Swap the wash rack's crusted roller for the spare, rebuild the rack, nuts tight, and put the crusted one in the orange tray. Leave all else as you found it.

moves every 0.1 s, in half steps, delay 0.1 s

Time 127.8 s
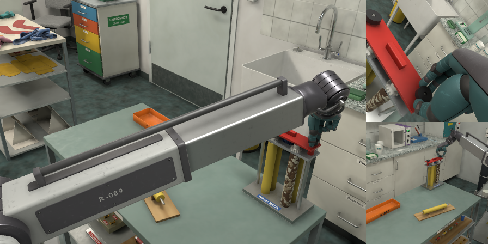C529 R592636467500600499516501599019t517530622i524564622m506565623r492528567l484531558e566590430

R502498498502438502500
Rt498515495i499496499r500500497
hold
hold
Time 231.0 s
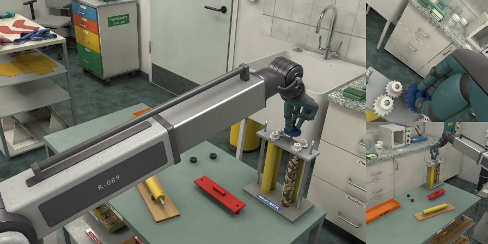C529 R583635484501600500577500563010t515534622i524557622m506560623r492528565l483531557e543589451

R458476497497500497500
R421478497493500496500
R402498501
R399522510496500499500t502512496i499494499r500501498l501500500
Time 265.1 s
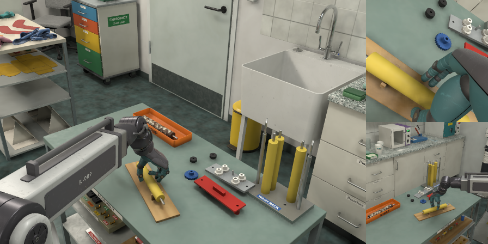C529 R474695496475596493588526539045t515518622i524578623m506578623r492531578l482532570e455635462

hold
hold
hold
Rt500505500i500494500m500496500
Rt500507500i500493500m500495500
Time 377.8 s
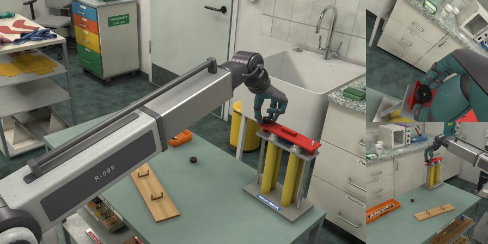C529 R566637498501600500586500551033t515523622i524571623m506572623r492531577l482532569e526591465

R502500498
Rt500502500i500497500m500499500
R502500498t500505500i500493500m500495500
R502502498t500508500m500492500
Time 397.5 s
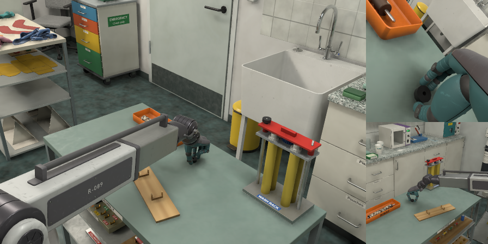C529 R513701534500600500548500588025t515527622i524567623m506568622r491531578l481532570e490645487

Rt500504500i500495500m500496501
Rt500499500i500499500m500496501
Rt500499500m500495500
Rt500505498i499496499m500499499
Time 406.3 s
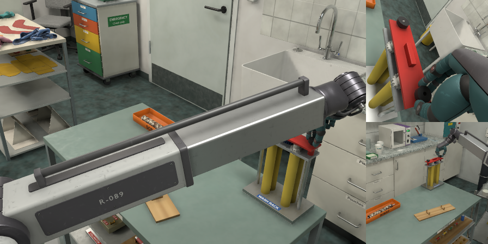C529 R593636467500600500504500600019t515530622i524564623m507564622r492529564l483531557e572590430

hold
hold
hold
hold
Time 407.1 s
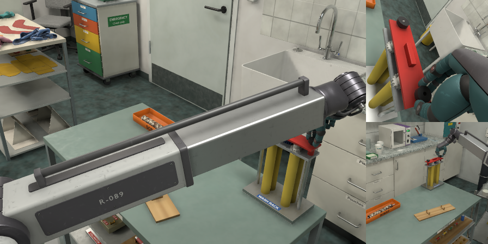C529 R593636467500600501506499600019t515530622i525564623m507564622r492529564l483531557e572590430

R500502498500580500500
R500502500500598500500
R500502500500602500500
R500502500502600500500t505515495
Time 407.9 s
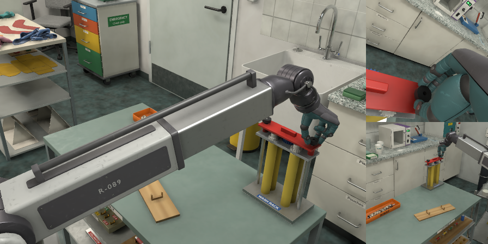C529 R592636467499600501600501502019t516530622i525564623m507565622r492529564l483531557e545590447

R502502502498602500500
R502502502498600500500
R502502500500602500500
R502502500500602502500
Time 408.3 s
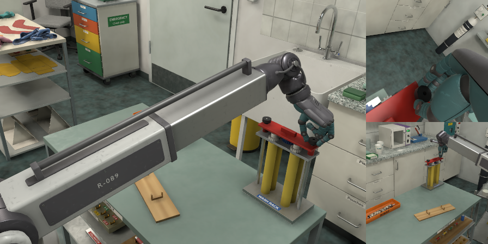C529 R592636467500600501575501434019t516530622i525564623m507564622r492529564l483531557e548590465

R502502500500594502500
R502502500498560502500
R502500500498522502500
hold
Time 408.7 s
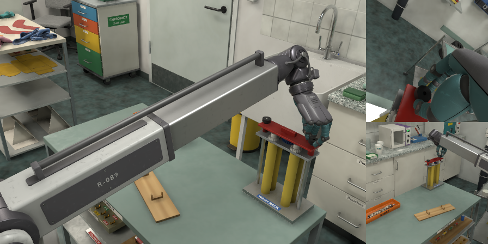C529 R592636467500600500546500411019t516530622i525564623m507564622r492529564l483531557e557589475

hold
hold
hold
hold
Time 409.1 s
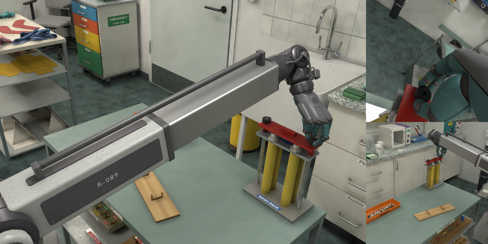C529 R592636467500600500546500411019t516530622i525564623m507564622r492529564l483531557e557589475

Rt502515496i497489498m500495499
hold
hold
R502502498
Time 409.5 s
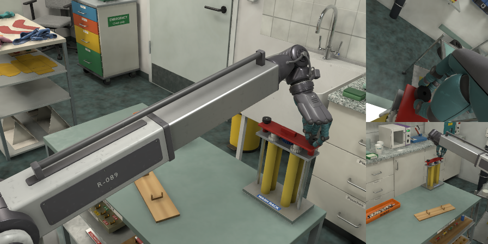C529 R592636467500600500546500411019t516530622i524564623m507564623r492529564l483531557e557589475

hold
hold
hold
hold
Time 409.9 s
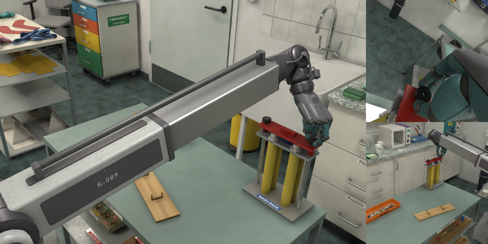C529 R592636467500600500546500411019t516530622i524564623m507564623r492529564l483531557e557589475

Rt502510497i499493499m500497499r500500499
R502500500t500502500i500498500m500499500r500500499l501500500
Rt500499500i500501500m500501500r499500500l499500500
R502500500500492500500r499500500l499500500
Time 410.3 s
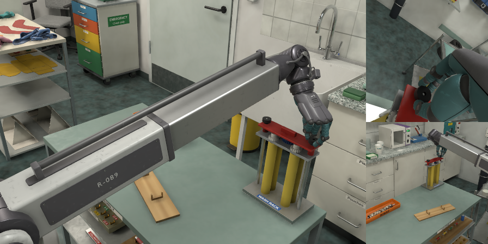C529 R592636467500600500546500411021t515529623i524565623m506565623r492529564l483531556e557589475

R502502500500456500500t500499500i499501500m500501500r500500499l500500501
R500502500500418500500m500501500r501500500l501500500
R498500498500400498500t500496500i500503500m500503500
R501498496500396498500t500495499i500508499m500506499r500500503l500500502
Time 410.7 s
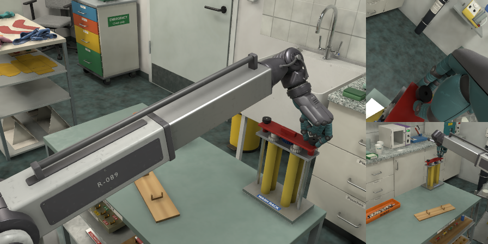C529 R592636467499600500588501452027t515526623i524568624m506568623r493529564l483531556e548590465

R501498496500396498500i500507499m500506499r499500503l500499506
R501500496500396498500i500503500m500502500r499501509l500500510
R501500496502398498500l500500508
R503498497502398498500i500498500l500502508
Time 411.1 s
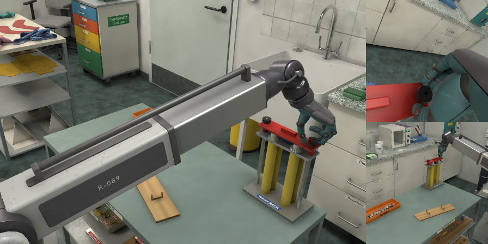C529 R592636467499600499598501518034t515523622i524573623m506572623r492530573l482531565e545590446

R503498495502396498500r499501503
R503500495502398500500r499501503
R503500497502396500500r500501503l500501502
R503500497502396500500l500501502
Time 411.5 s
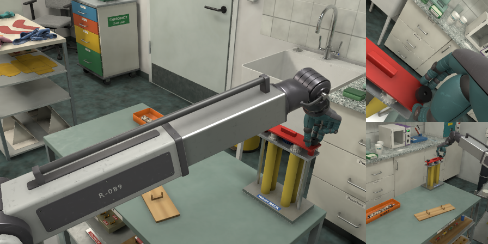C529 R592636467500600500559500581033t515523622i524571623m506572623r491531577l482532569e557590433

R503500497500396500500
R504500499500404502500
R504500499502438502500
hold
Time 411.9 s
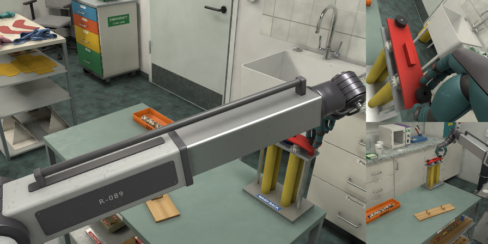C529 R593636467501600500498500600033t515523622i524571623m506572623r492531578l482533570e574589430

hold
hold
R500500498
hold
hold
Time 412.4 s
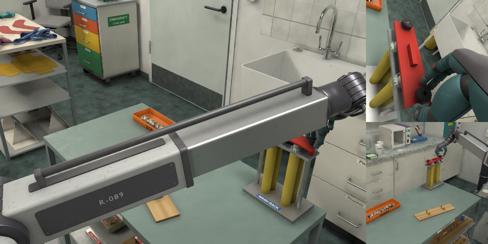C529 R592636467500600501498499600033t515523622i524571623m506571623r492531578l482533570e574590430

R500500500t500501500i500499500m500498500
R502502500t500504500i500495500m500494500
R502502500500502500500t500508500i500492500m500491500
R500500500500508500500t499510501i500490500m500495500
R500500500500544500500t499508501i500495500m500494500
R500500498500582500500t500502499i500499500m500497499
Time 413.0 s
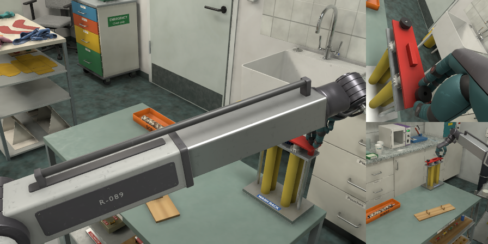C529 R592636467500600500520500598021t514528623i524564623m507565624r492531578l482533570e571590430

R500500498500598500500t502507496i499497499m500494497r500500497l501499499
R502500498502602500500t503513494i498494498m499491496r500499496l501499496
R500500498502604498500t503514495i498492498m499490496r500499496l502499496
R500498498500604498500t502515496r500499496l502499496
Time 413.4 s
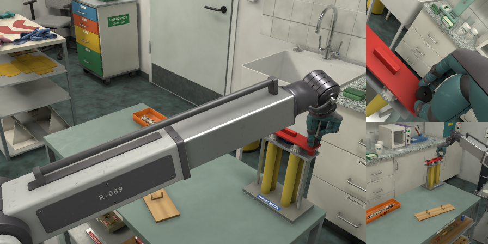C529 R592637467499600501576500565020t515529621i523564623m506564623r492531575l482532567e552591435

R500498500500602500500r500499496l502500496
R500498500500602500500r500499496l501499496
R500498500498602500500t502514495r500499496l501499496
R502498498498604500500r500499496l500499496
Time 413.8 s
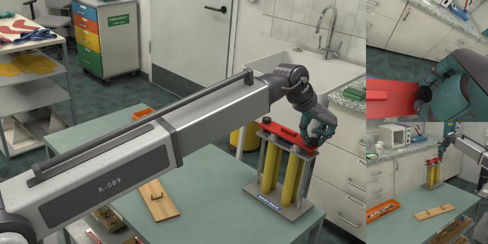C529 R592637467499600501600501495020t515530622i523564623m506564623r492529571l484530562e545590451

R502500498498606500500r500499496
R500500498498604500500r500499496l500500498
R500500498500604502500r500499496l501501498
R502498498500596502500
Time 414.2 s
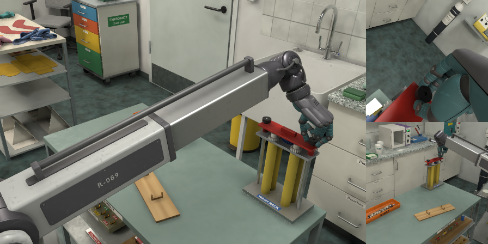C529 R592637467501600502568501427020t516529622i523564623m506564623r492528567l483530558e551590469

R502498498498562502500
Rt501514495r500501498
hold
hold
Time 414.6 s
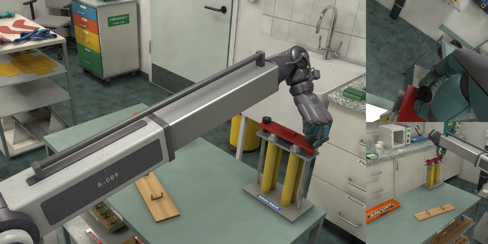C529 R593637467501600500546500411020t515529622i523563623m506564623r492528565l484531557e557590475

Rr499500497
hold
hold
hold
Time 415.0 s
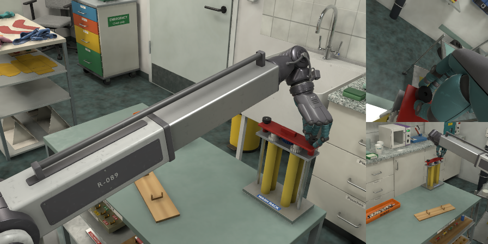C529 R593637467500600500547500411020t515529622i523563623m506564623r492528564l484531557e557590475

hold
hold
hold
hold
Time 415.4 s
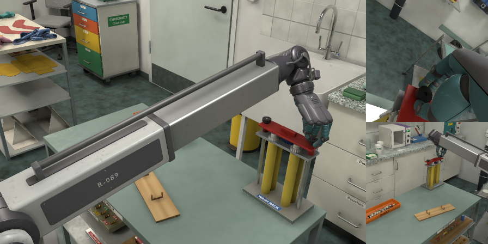C529 R593637467500600500547500411020t515529622i523563623m506564623r492528564l483531557e557590475

hold
hold
hold
R500498500t501509497i500496499m500495498r500500499l500500501
Rt500502500i500499500m500499500r500500499l500500501
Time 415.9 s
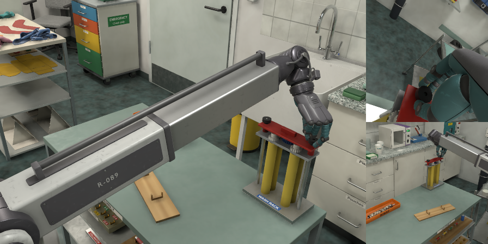C529 R593637467500600500546500411020t515529622i523564623m506564623r492528564l483531557e557590475

Rt500499500i500501500m500501500r500500501l501500500
R500498500500492500500r499500500l501500500
R500498498500456500500t500499500i500501500m500501500r500500499
R500498498500418500500t500499500r500500499
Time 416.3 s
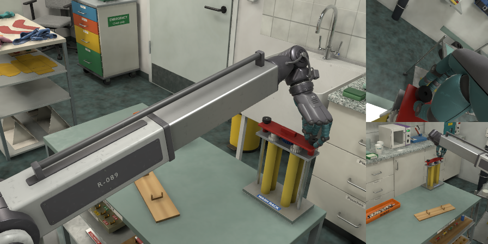C529 R593637467500600500558500418023t515528622i524566623m506566623r492528565l483531556e554590473

R498498498500400500500t500496500i500504500m500504500
R498498498500396498500t500495500i499506500m500506500r500501505l499501504
R500500498500396498500t500497500i499506499m500506499l499500505
R501500496500396498500i500503500m500502499l499500510
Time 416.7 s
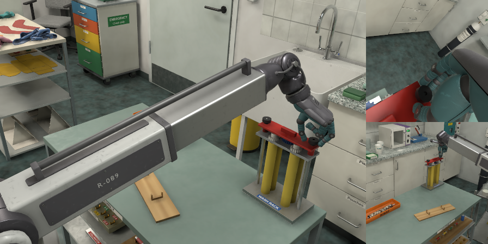C529 R592636467499600500598501479033t515523622i523571623m506572623r492529569l483531559e545590456

R501500496502396498500i501500500r499502508l499501507
R503500495502398498500r499501504l500501504
R503500495502396498500r499501503l500501502
R503500497502396500500r500501503l500501502
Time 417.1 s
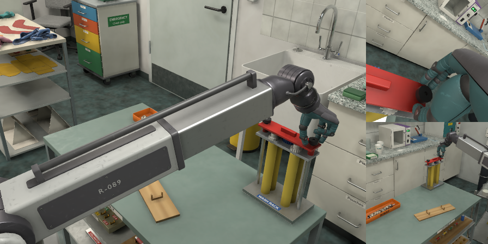C529 R592636467500600500579500561033t515523622i524571623m506572622r491530575l482532566e549590438

R503500497500398500500
R505500497500396500500r500501503l500501502
R505500497502396500500l501500503
R504500499502402502500
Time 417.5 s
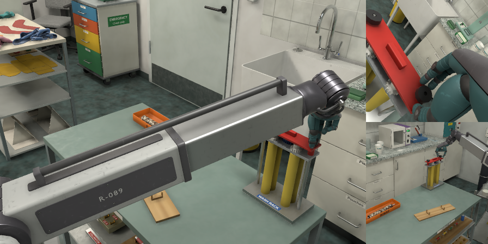C529 R592636467501600499525500597033t515523622i524571623m506572622r491531578l482533569e566590430

R502502498502438502500l500500502
R502502498502476502500
R500500498l500500501
hold
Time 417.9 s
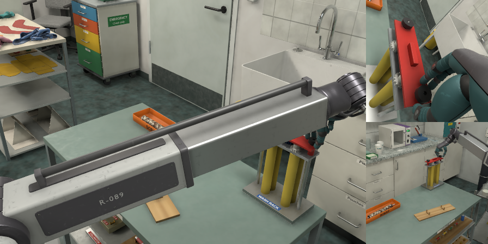C529 R593636467500600501497500600033t515523622i524571623m506572622r491531579l482533570e574590430

hold
hold
hold
R500500500500502500500t500502500i500498500
Rt500505500i500495500m500496500
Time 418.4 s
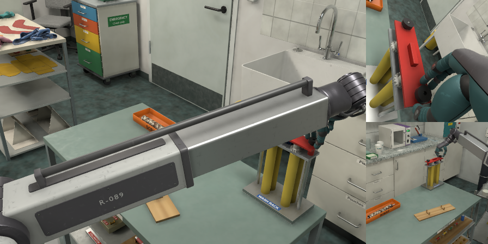C529 R592636467500600500498500600033t515524622i524571623m506572622r491532579l482532570e574590430

Rt500508500i500492500m500492500
R502500500500508500500t500510500i500495500m500490500
R502500500500544500500t500499500i500494499m500496500
R500500500500582500500t500501499i499498499m500501500
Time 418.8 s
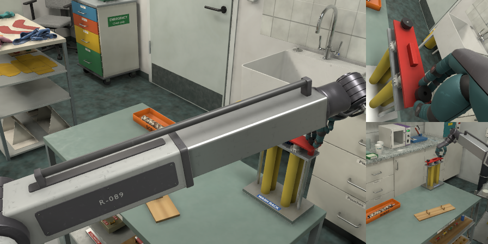C529 R593636467500600500504500600021t515529623i524565623m506564623r491532579l482532570e571590430

R500500500502600500500t501507497i499496499m500499499r500499498l500500499
R500500498502604500500t502515496i499495499m500495498r500499496l501499497
R500500498500604500500t502517495i499493499m500492497l502499496
R502500498500604498500i499492498r500499496l502499496
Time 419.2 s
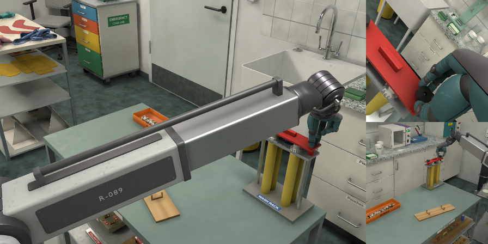C529 R592637467499600500569501572020t515530622i524564623m506566623r491531577l482532568e553590435

R502500500500602498500t502514495m500491497r500499496l502499496
R502500500500602498500r500499496l501499496
R502500498500604500500r500499496l501499496
R502500498498604500500t503515495i498493499r500499496l501499496
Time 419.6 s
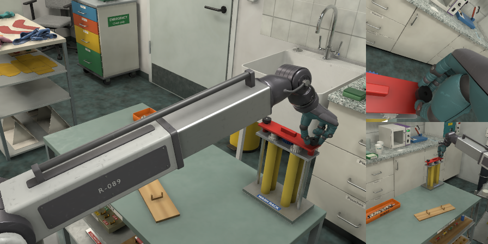C529 R592637467499600501600501505019t514530622i525563623m506565623r492530573l484530563e545590451

R502500498498604500500r500499496
R502500498498604502500r500499496l500500498
R502500498500606502500r500499496
R500500498500598502500
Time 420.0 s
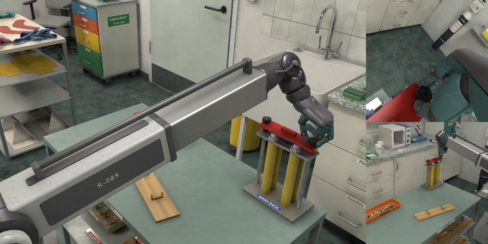C529 R593637467500600502569501427019t515530622i524563623m506565623r492528568l484530559e551590469

R500500498498562502500r500500496l500501499
R500500498498524502500
Rt502513496i499494499m499493497l500501499
Rt502510497i499496499m499494498r500500497
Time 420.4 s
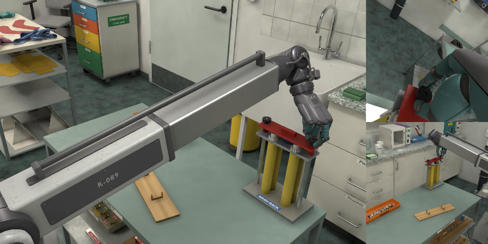C529 R593637467501600501546500411019t515530622i524563623m506565623r492528566l483531557e557590475

Rt502512497i499495499
Rt501514496i499494499m500493498r500501498
Rt501515495i499493498m500492497r500501498
hold
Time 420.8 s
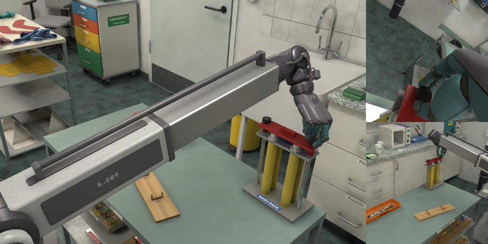C529 R592637467500600500546500411019t516530622i524563623m506565623r492528564l483531556e557590475

Rt501514495m500493497
Rt501510497i499495499m500495498
hold
hold
Rt500510497m500494498
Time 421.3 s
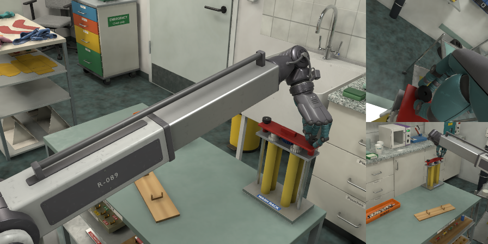C529 R592637467500600500546500411020t516530622i524564623m506565623r492529564l483531556e557590475

hold
hold
R502498498t500509497i499495499m500495498
Rt500504499i499498500m500498499r500500499
R502498498500498500500t501500500i500501500m500501500r500500501l501500500
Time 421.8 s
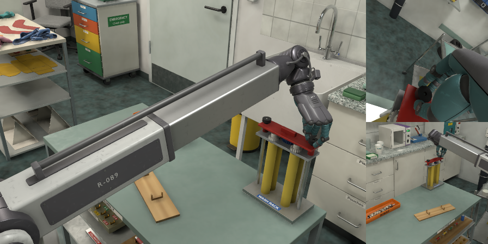C529 R593637467500600500546500411021t515529622i524564623m506566623r492529564l483531556e557590475

R500498498500490500500t500499500r499500500l499500500
R500498498500456500500i500501500m500501500r500500499l499500500
R500500498500420500500t500499500i500501500m500501500r500500499l500500501
R500500498500402498500t500498500i500502500m500502500l501500500
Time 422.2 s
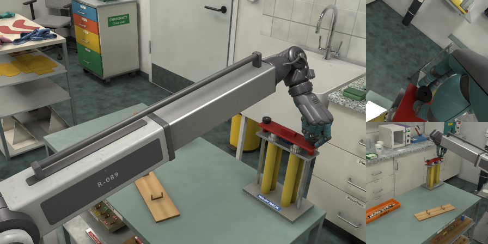C529 R593637467499600500571501430024t516527622i524566623m506567623r492529564l482531556e551590469

R500498498500396498500t500495500i500506500m500505500r500500502l501500502
R498498498500396498500i500506499m500504500r500501507l500500505
R501500496500396498500t500498500i500504499r499501505l500500506
R501500496500396498500r499502510l500501509
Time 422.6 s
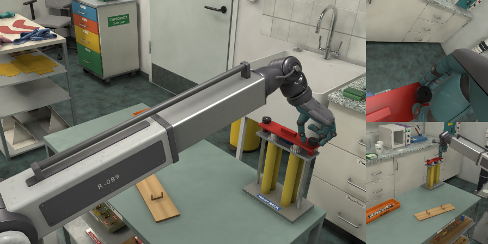C529 R592637467499600499600501499033t516523622i524571624m506571623r492529569l482531560e544590451

R503500497502398498500l500501506
R503500497502396500500t499500500i499500500r500501506l500502505
R503500497502396500500r500501503l500501502
R503500497502396500500l500501504
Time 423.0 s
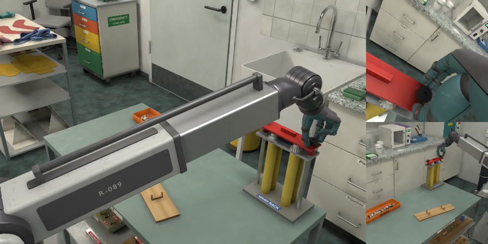C529 R592637467500600499573501568033t515524622i524571623m506571623r492531577l482532567e553590435

R503500497502396500500
R502500498502398500500l500500503
R502500500502404500500
R504500499502438502500
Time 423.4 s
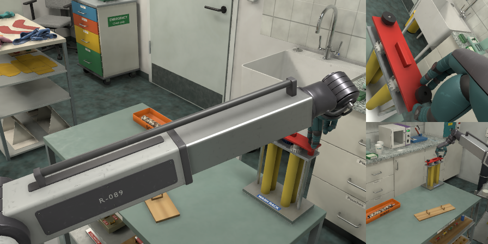C529 R592636467501600500508500600033t515524622i523571623m506571623r491532578l482532570e570590430

R502500498502476502500
hold
hold
hold
hold
